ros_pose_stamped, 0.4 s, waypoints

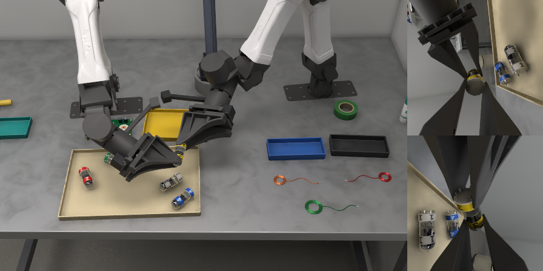R 368 -121 94, 46 77 -44, 30 33 90, 21. L 326 -103 102, 86 -43 -26, -13 31 -94, 24. Camera 1167 -111 955, -71 5 -70, 9 100 -2
right_pose: {position: {x: 0.3683, y: -0.1209, z: 0.0940}, orientation: {x: 0.261, y: 0.806, z: 0.518, w: 0.116}}
right_gripper: {position: 0.0206}
left_pose: {position: {x: 0.3257, y: -0.1028, z: 0.1020}, orientation: {x: -0.340, y: 0.718, z: -0.479, w: 0.373}}
left_gripper: {position: 0.0239}

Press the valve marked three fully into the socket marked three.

right_pose: {position: {x: 0.3692, y: -0.1221, z: 0.0951}, orientation: {x: 0.263, y: 0.805, z: 0.518, w: 0.119}}
right_gripper: {position: 0.0106}
left_pose: {position: {x: 0.3266, y: -0.1039, z: 0.1030}, orientation: {x: -0.341, y: 0.717, z: -0.480, w: 0.373}}
left_gripper: {position: 0.0139}
